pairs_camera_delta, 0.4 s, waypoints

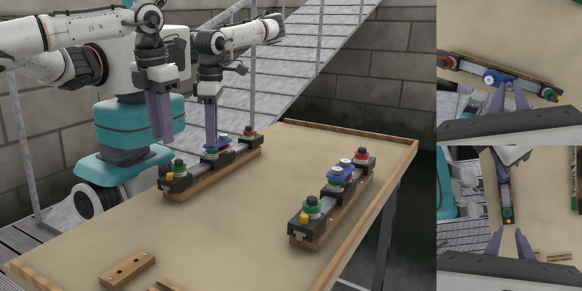R -128 -23 892, 8 91 40, 63 26 -73, 34. L -18 -15 1058, 1 94 35, -15 34 -93, 22. Base. Camera 463, -1 -94 -34

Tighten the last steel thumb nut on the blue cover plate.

R: position x=+0 y=+0 z=+0 | L: rotation rx=+0.6 ry=+51.6 rz=+18.9 grip=-22 | base forward=+0 left=+0 turn_left=+0.0
